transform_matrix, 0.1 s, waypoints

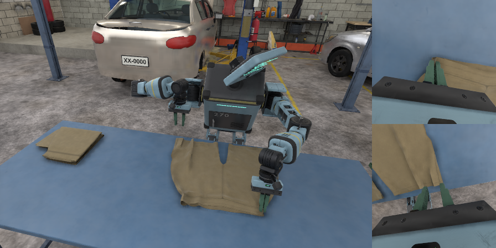R 375 -269 964, 5 0 -100, -1 -100 0, 29. L 754 156 843, 38 -1 -92, -1 -100 0, 3. Base. Camera 1408 -44 1588, -85 -15 -51, -19 98 2
right matrix: 0.999 -0.012 0.048 0.375 -0.012 -1.000 0.003 -0.269 0.048 -0.004 -0.999 0.964; gripper: 0.029
left matrix: 0.925 -0.012 0.381 0.754 -0.010 -1.000 -0.008 0.156 0.381 0.004 -0.925 0.843; gripper: 0.003
base: 0.000 0.000 0.000

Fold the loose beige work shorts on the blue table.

right matrix: 0.999 -0.012 0.049 0.372 -0.012 -1.000 0.003 -0.271 0.049 -0.003 -0.999 0.954; gripper: 0.024
left matrix: 0.919 -0.009 0.394 0.754 -0.009 -1.000 -0.002 0.156 0.394 -0.001 -0.919 0.843; gripper: 0.000
base: -0.001 0.000 0.000
